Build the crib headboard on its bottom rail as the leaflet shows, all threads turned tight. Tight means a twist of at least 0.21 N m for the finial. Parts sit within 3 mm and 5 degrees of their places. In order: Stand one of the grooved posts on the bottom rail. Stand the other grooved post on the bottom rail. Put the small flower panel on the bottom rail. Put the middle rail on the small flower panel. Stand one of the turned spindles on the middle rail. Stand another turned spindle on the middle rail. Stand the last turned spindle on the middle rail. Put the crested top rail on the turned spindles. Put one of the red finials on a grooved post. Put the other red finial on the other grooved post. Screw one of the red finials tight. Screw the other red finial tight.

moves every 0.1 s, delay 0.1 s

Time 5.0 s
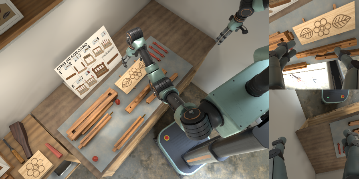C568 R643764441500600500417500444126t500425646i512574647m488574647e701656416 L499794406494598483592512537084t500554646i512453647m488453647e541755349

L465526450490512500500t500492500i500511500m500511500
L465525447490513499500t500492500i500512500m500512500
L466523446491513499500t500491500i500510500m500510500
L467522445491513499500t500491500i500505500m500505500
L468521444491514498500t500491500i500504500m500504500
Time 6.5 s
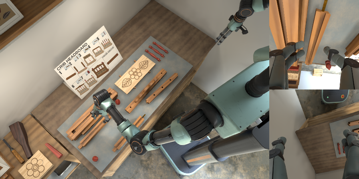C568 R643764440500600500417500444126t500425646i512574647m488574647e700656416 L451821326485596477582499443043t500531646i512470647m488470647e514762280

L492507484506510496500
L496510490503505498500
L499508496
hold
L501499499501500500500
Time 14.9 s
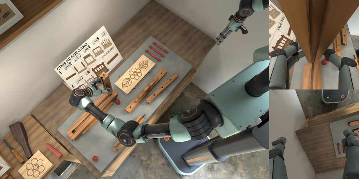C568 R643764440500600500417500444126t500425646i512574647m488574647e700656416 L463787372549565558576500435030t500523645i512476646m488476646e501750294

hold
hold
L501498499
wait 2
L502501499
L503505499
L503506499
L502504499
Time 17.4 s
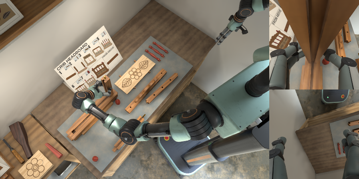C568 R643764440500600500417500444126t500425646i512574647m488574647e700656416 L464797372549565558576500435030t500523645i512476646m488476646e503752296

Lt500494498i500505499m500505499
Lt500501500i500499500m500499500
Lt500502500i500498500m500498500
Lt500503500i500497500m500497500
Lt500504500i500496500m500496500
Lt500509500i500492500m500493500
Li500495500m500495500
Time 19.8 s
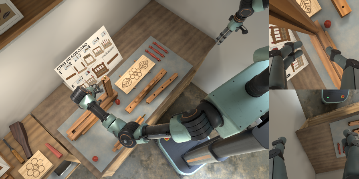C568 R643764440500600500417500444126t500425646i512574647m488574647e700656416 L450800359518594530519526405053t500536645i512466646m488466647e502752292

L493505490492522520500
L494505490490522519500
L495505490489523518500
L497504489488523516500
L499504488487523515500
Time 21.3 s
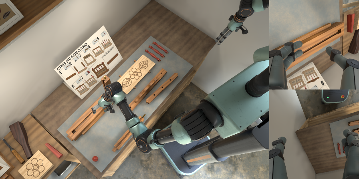C568 R643764441500600500417500444126t500425646i512574647m488574647e700656416 L456811336455585472420448470053t500536645i512466646m488466647e528772286

L532511476476519497500
L535512476475518496500
L538514476475517494500
L540515478476517492500
L540516479476517490500
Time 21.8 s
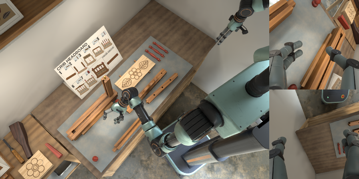C568 R643764441500600500417500444126t500425646i512574647m488574647e700656416 L473817324448572454415452521053t500536645i512466646m488466647e548779283

L540516481477516488500
L540517483478515487500
L536517485480515487500
L531518486483513488500
L523516487487510490500
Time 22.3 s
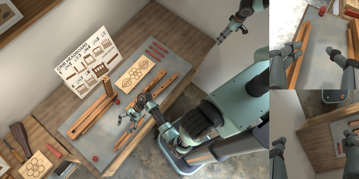C568 R643764441500600500417500444126t500425646i512574647m488574647e700656416 L493826315448564443419486557053t500536645i512466646m488466647e569781283

L512514489491507494500
L504512489494504496500
L500507493498502498500
hold
hold
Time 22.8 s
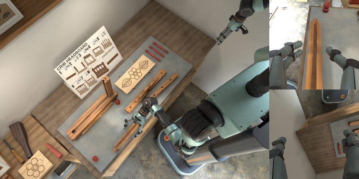C568 R643764441500600500417500444126t500425646i512574647m488574647e700656416 L498831311448561440424500565053t500536645i512466646m488466647e572780281

hold
hold
hold
L499500499
hold
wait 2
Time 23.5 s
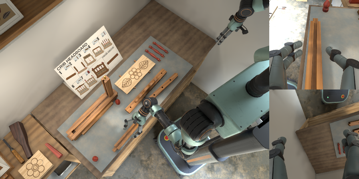C568 R643764441500600500417500444126t500425646i512574647m488574647e700656416 L498831311448561440424500565053t500536645i512466646m488466647e572780281

L497503496
L493507492
L489511489
L488513488501500499500
L488513487
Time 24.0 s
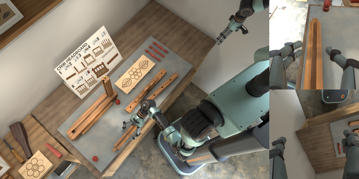C568 R643764441500600500417500444126t500425646i512574647m488574647e700656416 L494836308449562440424500565053t500536645i512466646m488466647e567780278

L489512487
L493508491
L496504494
hold
L500500498
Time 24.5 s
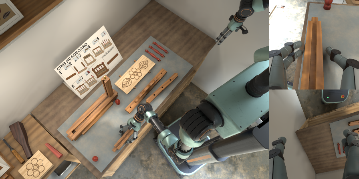C568 R643764441500600500417500444126t500425646i512574647m488574647e700656416 L491839304449562441424500565053t500536645i512466646m488466647e563779276

hold
L500500499
Lt500496500i500504500m500504500
Lt500495500i500505500m500505500
Lt500495500m500505500
Lt500495500i500505500m500505500
Lt500495500i500505500m500505500
Lt500495500i500505500m500505500
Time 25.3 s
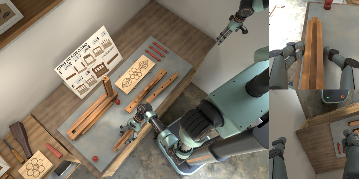C568 R643764441500600500417500444126t500425646i512574647m488574647e700656416 L491840304449562441424500565042t500530645i512471646m488471647e563779276

Lt500495500i500505500m500505500
Lt500495500i500505500m500505500
Lt500495500i500500501m500501500
Lt500492497i500506498m500506498
Lt500483494i500513496m500514496
Lt500476489i500520493m500520493
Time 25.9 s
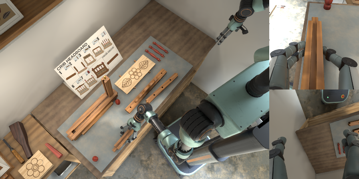C568 R643764441500600500417500444126t500425646i512574647m488574647e700656416 L491840304449562441424500565031t500523645i512476646m488476646e563779276

Lt500477490
Lt500476490i500520493m500520493
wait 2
L500491499
L499482499501499501500
L494475500503496504500
L487473502506492508500
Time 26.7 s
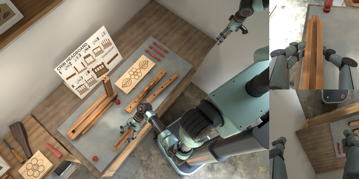C568 R643764441500600500417500444126t500425646i512574647m488574647e700656416 L490834304449562440423498564030t500523645i512476646m488476646e562779274

L479477504510487513500
L473483504513483516500
L471489503514481518500
L470491503515480518500
L471492503515480518500
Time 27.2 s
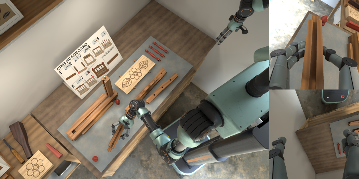C568 R643764441500600500417500444126t500425646i512574647m488574647e700656416 L476826306450561439414464535030t500523645i512476646m488476646e550778276

L470490503515480519500
L470490502515480519500
L470490502515480518500
L470489502515480519500
L471488501515481519500
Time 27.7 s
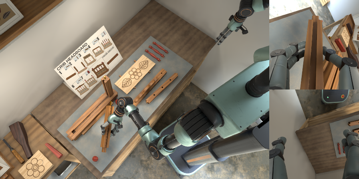C568 R643764441500600500417500444126t500425646i512574647m488574647e700656416 L461822307452560436427433491030t500523645i512476646m488476646e536775281

L472487501516481518500
L472486501516480518500
L473486501516480518500
L473486502516480518500
L473486502516480518500
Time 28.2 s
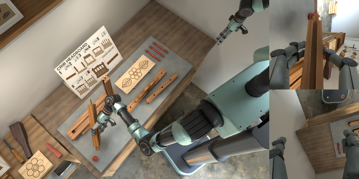C568 R643764440500600500417500444126t500425646i512574647m488574647e700656416 L446815308455563437462422450030t500523645i512476646m488476646e524770285

L474486502516481517500
L475485502516481517500
L475484502517480517500
L475485502517480517500
L475485502517480517500
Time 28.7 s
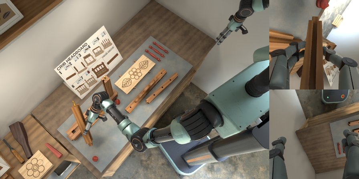C568 R643764440500600500417500444126t500425646i512574647m488574647e700656416 L432809309457567439507436424030t500523645i512476646m488476646e514764290

L476485503518480517500
L477484503518480516500
L478485502518480515500
L479486502517480514500
L480488502517480514500
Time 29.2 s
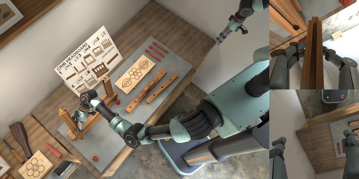C568 R643764440500600500417500444126t500425646i512574647m488574647e700656416 L420802311459573446550469419030t500523645i512476646m488476646e506757293

L481490502517481513500
L485494502515484511500
L488497501512487509500
L493502500508491506500
L496505500505494504500
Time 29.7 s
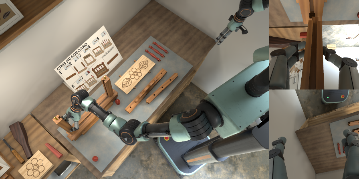C568 R643764440500600500417500444126t500425646i512574647m488574647e700656416 L412801312459578453574497432030t500523645i512476646m488476646e502752296

L499504500
hold
hold
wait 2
L502498499
hold
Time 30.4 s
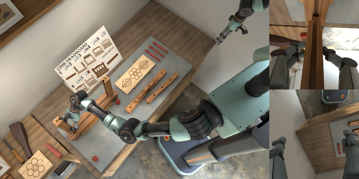C568 R643764440500600500417500444126t500425646i512574647m488574647e700656416 L411802312459578453575500434030t500523645i512476646m488476646e502752297

L503497500
hold
L502498499
hold
L501499499
L502502499500500501500
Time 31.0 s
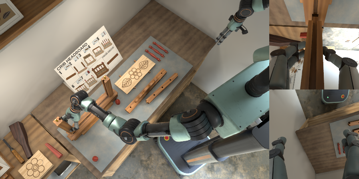C568 R643764440500600500417500444126t500425646i512574647m488574647e700656416 L411802312459578453575500434030t500523645i512476646m488476646e502752297

L503505499500500502500
L503505499
L502503500
L501502500
L501501500
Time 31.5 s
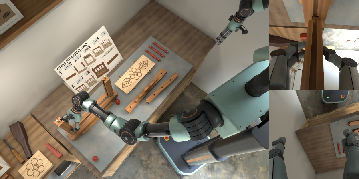C568 R643764440500600500417500444126t500425646i512574647m488574647e700656416 L412805312458578453575501434030t500523645i512476646m488476646e503753297

L501501499
L502502499
hold
hold
L501498499
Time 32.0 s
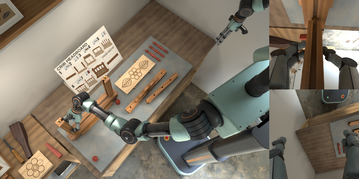C568 R643764440500600500417500444126t500425646i512574647m488574647e700656416 L412807312458578453575501434030t500523645i512476646m488476646e504753297

hold
L501499500
L501502500
L501506500
L501510499
L502511499
L502509499
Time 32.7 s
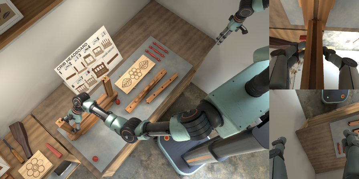C568 R643764440500600500417500444126t500425646i512574647m488574647e700656416 L412810312458578453575501434030t500523645i512476646m488476646e504754299

L502505500
hold
hold
L501500499
hold
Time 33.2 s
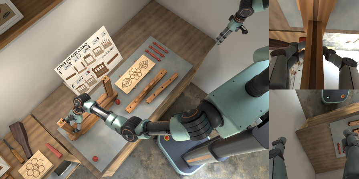C568 R643764440500600500417500444126t500425646i512574647m488574647e700656416 L412812312458577453575501434030t500523645i512476646m488476646e504754299

Lt500482494i500515496m500515496
Lt500494498i500505499m500505499
L501499499t500501500i500499500m500499500
Lt500502500i500498500m500498500
Lt500503500i500497500m500497500
Lt500504500i500496500m500496500
Lt500508500i500493500m500493500
Li500495500m500495500
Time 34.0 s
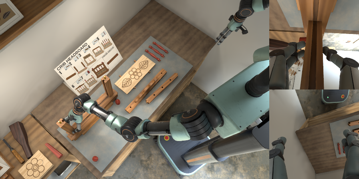C568 R643764441500600500417500444126t500425646i512574647m488574647e700656416 L412813312458578453575501434039t500528645i512472647m488472647e504754299

hold
hold
Li500499500m500499500
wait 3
L505492503t500509500i500491500m500491500
L508485509t500517500i500483500m500483500
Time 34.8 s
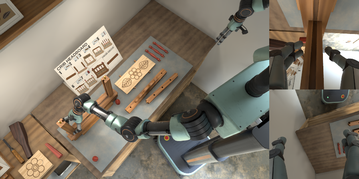C568 R643764441500600500417500444126t500425646i512574647m488574647e700656416 L412812313458578453575501434052t500535645i512466647m488466647e504754299

L509479519501502501500t500523500i500476500m500476500
L508476529502504503500t500527500i500477500m500473500
L507473542503507506500t500527500i500478500m500477500
L505471553505509509500t500518500m500485500
L505470560506510510500t500508500i500490500m500490499
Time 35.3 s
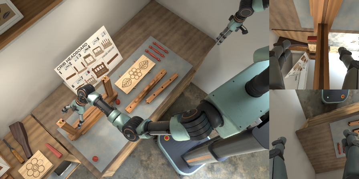C568 R643764440500600500417500444126t500425646i512574647m488574647e700656416 L415800330448576461569510428124t500573646i512433647m488431647e507757302

L506469560507510511500t500503499i500493499
L508469558507510511500t500502500
L510468559508510511500t500501500
L514469559508510510500i500499500
L517471559509510510500
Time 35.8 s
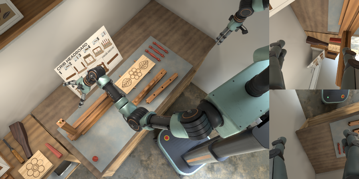C568 R643764441500600500417500444126t500425646i512574647m488574647e700656416 L419784362429568481551531420126t500575646i512426646m488426647e513759316

L523478558509508508500
L528486557510507505500
L535500555510506500500
L539515547509504495500
L543528539508502490500
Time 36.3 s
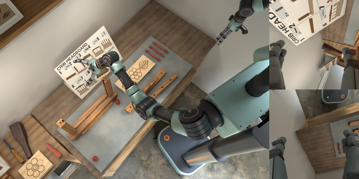C568 R643765441500600500417500444126t500425646i512574647m488574647e700656416 L434781392425566500541546421126t500575646i512426646m488426647e525761330

L545536531507500487500
L546541522505498484500
L549542518504498481500
L550540513503497480500
L552538509502496479500
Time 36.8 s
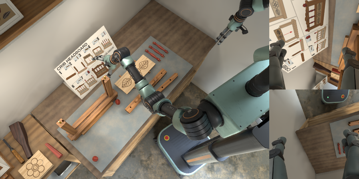C568 R643764441500600500417500444126t500425646i512574647m488574647e700656416 L459801405447585505555539427126t500575646i512426646m488426647e535763336

L555536506501495477500
L556533504501495477500
L556531502500495477500
L553527500499496478500
L546523499498497481500
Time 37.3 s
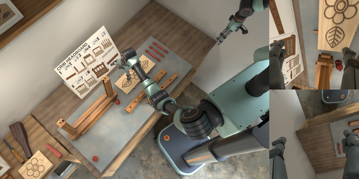C568 R643764441500600500417500444126t500425646i512574647m488574647e700656416 L488819407483599502572514432126t500575646i512426646m488426647e541764338

L536520498498497485500
L523517498499498490500
L512513497500499494500
L506507498
L501502498500500499500
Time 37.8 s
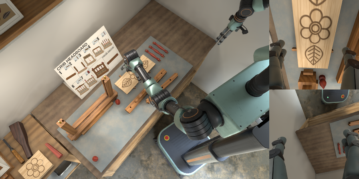C568 R643765441500600500417500444126t500425646i512574647m488574647e700656416 L500827407500600500576500435126t500575646i512426646m488426647e542764338

hold
hold
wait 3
L499499498
hold
hold
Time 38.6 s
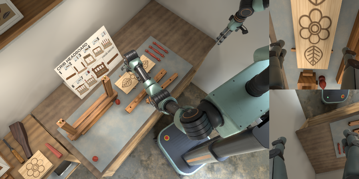C568 R643765441500600500417500444126t500425646i512574647m488574647e700656416 L500827407500600500576500434126t500575646i512426646m488426647e542764339

hold
L499505499
L499511498
L499516498
L500519498
L500520498
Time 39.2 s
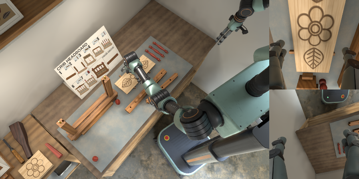C568 R643765441500600500417500444126t500425646i512574647m488574647e700656416 L500834407500600500575500434126t500575646i512426646m488426647e541763339

L500518498
L500512499
L500507499
hold
hold
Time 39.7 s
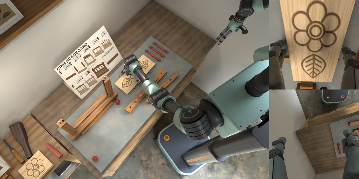C568 R643765441500600500417500444126t500425646i512574647m488574647e700656416 L500840407500600500576500434126t500575646i512426646m488426647e540762340

hold
Lt500495500i500505500m500505500
hold
Li500505500m500505500
Lt500497500i500505500m500504500
Lt500497500i500505500m500505500
Lt500497500i500505500
Lt500497500i500501500m500504500
Lt500496501i500504501m500503501
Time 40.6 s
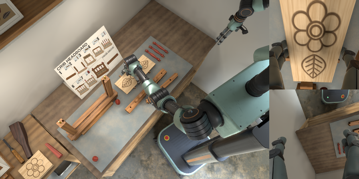C568 R643765441500600500417500444126t500425646i512574647m488574647e700656416 L500840407500600500576500434115t500568646i512435647m488435647e540762340

Lt500485503i500512502m500511502
Lt500474504i500521503m500520503
Lt500472504i500522503m500521503
Lt500471502i500524502m500523502
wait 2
L500491499
L501481499
L503470503501497498500
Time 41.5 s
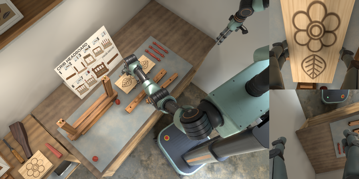C568 R643765441500600500417500444126t500425646i512574647m488574647e700656416 L500837407500600500576500434112t500566646i512437647m488437647e540763339

L506462508503493494500
L511453518506488489500
L516449526508483485500
L520446532508481481500
L520445533508480480500
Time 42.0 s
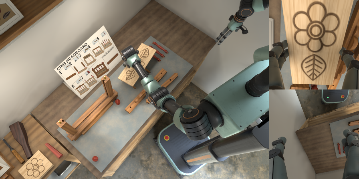C568 R643764441500600500417500444126t500425646i512574647m488574647e700656416 L507815417518598512587490453112t500566646i512437647m488437647e538759343

L518444532508480480500
L517444530507481480500
L515442529506482481500
L514442528505482482500
L514442528505482482500
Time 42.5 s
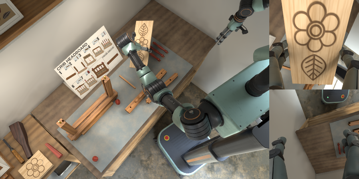C568 R643765441500600500417500444126t500425646i512574647m488574647e701656416 L515786434541585532591463481112t500566646i512437647m488437647e533751349

L514440528504483482500
L513439527504484482500
L512440525503484482500
L512440523502484482500
L513440521502485482500
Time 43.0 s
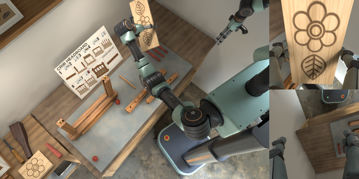C568 R643765441500600500417500444126t500425646i512574647m488574647e701656416 L522755450553568550577436505112t500566646i512437647m488437647e531741355

L513440519502486481500
L513444516501488482500
L511450512501491484500
L509459509501493487500
L506471505501495490500
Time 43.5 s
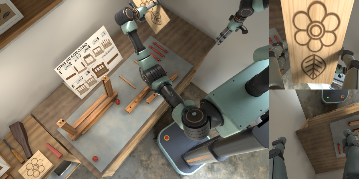C568 R643765441500600500417500444126t500425646i512574647m488574647e701656416 L529729459560551562553417517112t500566646i512437647m488437647e530732359

L505479502501496493500
L502489499
hold
hold
hold
L500499498
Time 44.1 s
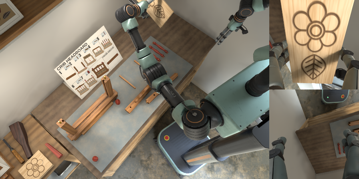C568 R643765441500600500417500444126t500425646i512574647m488574647e701656416 L530723460561547564547414518112t500566646i512437647m488437647e530731360

hold
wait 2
B500501503
L500498497 B500503510
B500507521
L498499496 B499512534
